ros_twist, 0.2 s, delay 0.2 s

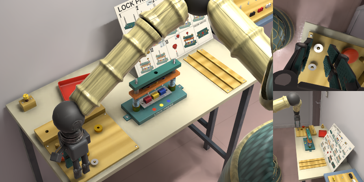R 592 212 55, 1 0 -100, 100 1 1, 38. Base. Camera -97 509 1117, 56 -43 -71, -61 -79 0

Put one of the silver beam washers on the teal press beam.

twist: {linear: {x: 0.002, y: -0.001, z: -0.024}, angular: {x: 0.00, y: 0.00, z: 0.00}}
gripper: {position: 0.038}
cmd_vel: {linear: {x: 0.000, y: 0.000}, angular: {z: 0.00}}
